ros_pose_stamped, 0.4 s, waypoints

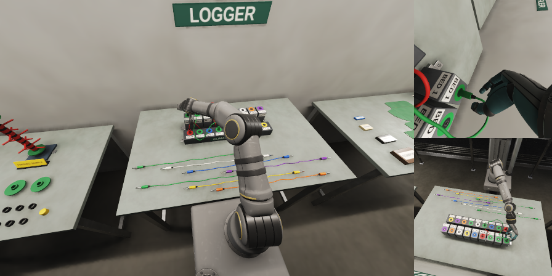R 703 161 1001, 61 -36 -71, 51 86 0, 14, tips 13 21 104, 13 58 105, 6 36 62. Base. Camera 16 147 1546, 63 -10 -77, -16 -99 0
pose: {position: {x: 0.7026, y: 0.1613, z: 1.0007}, orientation: {x: 0.244, y: 0.892, z: -0.102, w: 0.367}}
gripper: {position: 0.0142}
thumb: {thumb_x: 0.0126, thumb_y: 0.0205, thumb_z: 0.1041}
index: {index_x: 0.0128, index_y: 0.0582, index_z: 0.1049}
middle: {middle_x: 0.0056, middle_y: 0.0363, middle_z: 0.0617}
base: {forward: 0.0000, left: 0.0000, turn_left: 0.000}

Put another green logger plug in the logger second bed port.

pose: {position: {x: 0.6329, y: 0.2071, z: 1.0517}, orientation: {x: 0.279, y: 0.915, z: -0.036, w: 0.289}}
gripper: {position: 0.0143}
thumb: {thumb_x: 0.0121, thumb_y: 0.0206, thumb_z: 0.1041}
index: {index_x: 0.0132, index_y: 0.0581, index_z: 0.1049}
middle: {middle_x: 0.0056, middle_y: 0.0364, middle_z: 0.0619}
base: {forward: 0.0000, left: -0.0001, turn_left: 0.000}
